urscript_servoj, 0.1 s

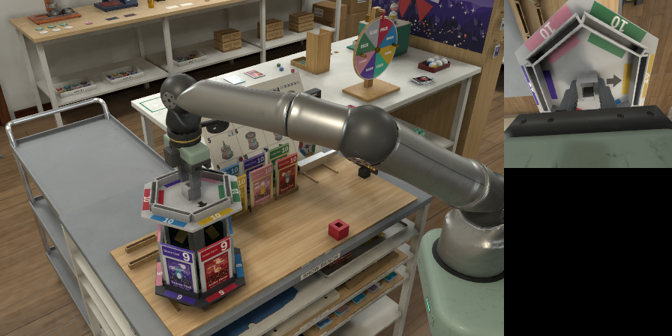R joints -35 53 -67 64 47 88 114, 663 50 1145, 0 0 -100, -72 70 0, 31. Torso joints 586. Base. Camera 389 890 1741, 14 -84 -53, -99 -15 -2
servoj([-0.6167, 0.9282, -1.1682, 1.1248, 0.8269, 1.5425, 1.9810])
rq_move(184)
set_torso([0.586])
set_base([0.000, 0.000, 0.0000])

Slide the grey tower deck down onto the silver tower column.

servoj([-0.6206, 0.9326, -1.1641, 1.1399, 0.8289, 1.5270, 1.9759])
rq_move(255)
